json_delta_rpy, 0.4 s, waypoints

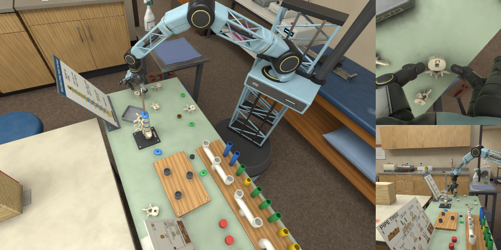R 502 -701 37, 1 -7 -100, 5 -100 7, 58, tips 0 -42 165, 30 125 157, 0 39 167, -30 124 157. Base. Camera 1106 129 934, -53 -34 -78, -62 78 8

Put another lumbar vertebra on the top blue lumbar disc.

{"arm": {"position": {"x": 0.2, "y": 0.7, "z": -22.6}, "rotation": {"roll": -0.1, "pitch": -0.4, "yaw": -0.1}, "thumb": {"thumb_x": 0.0, "thumb_y": 1.0, "thumb_z": -1.0}, "index": {"index_x": 0.0, "index_y": -0.3, "index_z": 0.7}, "middle": {"middle_x": 0.0, "middle_y": -1.0, "middle_z": -1.5}, "ring": {"ring_x": 0.0, "ring_y": -0.5, "ring_z": 0.6}}, "base": {"forward": 0.7, "left": 0.0, "turn_left": 0.0}}
